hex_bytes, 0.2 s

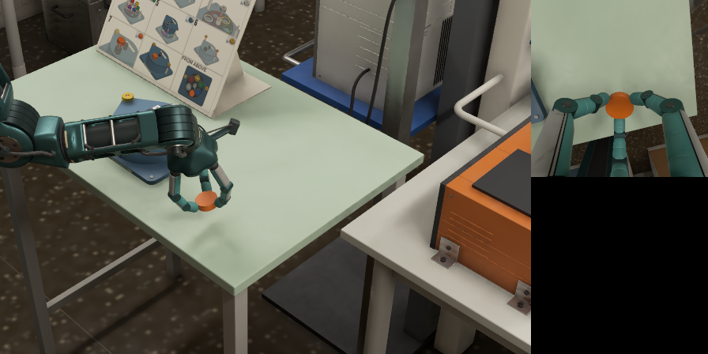R -98 1042 1282, 20 98 8, 4 8 -100, 36, tips 0 -26 152, 23 13 152, -24 14 152. Base. Camera 1979, 1 61 79, 100 -1 0

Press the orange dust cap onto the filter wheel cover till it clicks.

6F666A7758DB99580FDB6800800800800800800800800800800800800
